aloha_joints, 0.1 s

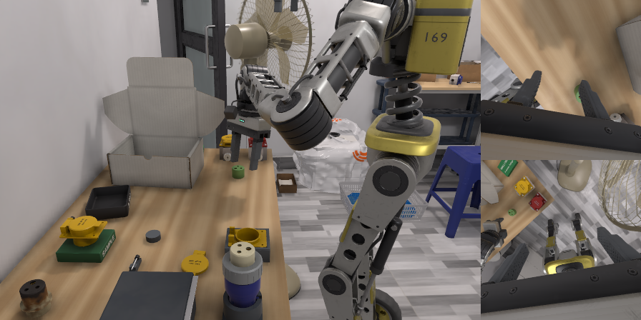R joints 126 21 -89 100 -54 97 -99, 340 -30 434, 0 0 -100, 0 -100 0, 110. L joints 11 57 -34 129 45 -101 -60, 308 289 75, 5 16 -99, 95 -32 0, 60. Torso joints 474. Base. Camera -103 1046 449, 45 -80 -39, -87 -48 0
[0.200, 0.998, -0.593, 2.249, 0.780, -1.763, -1.042, 0.55, 2.201, 0.362, -1.560, 1.737, -0.949, 1.694, -1.723, 1.00, 0.474, 0.000, 0.000, 0.000]

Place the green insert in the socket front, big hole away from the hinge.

[0.338, 0.921, -0.732, 2.193, 0.724, -1.737, -1.348, 0.55, 2.200, 0.362, -1.560, 1.737, -0.948, 1.693, -1.723, 1.00, 0.474, 0.000, 0.000, 0.000]
